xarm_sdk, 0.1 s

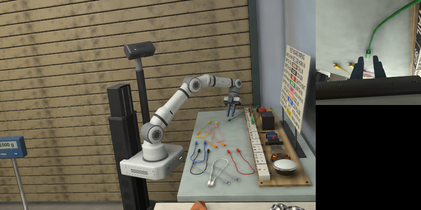R 387 475 859, -3 -58 -82, 100 -5 0, 21. Base. Camera 1146 -1566 1534, -53 81 -25, 85 51 -12
arm.set_servo_cartesian([387.2, 475.3, 859.2, 179.8, 35.3, 87.0])
arm.set_gripper_position(160)
base.move(0.0, 0.0, 0.0)

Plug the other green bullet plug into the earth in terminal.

arm.set_servo_cartesian([387.3, 465.3, 843.6, 179.7, 35.2, 87.7])
base.move(0.1, 0.0, 0.0)
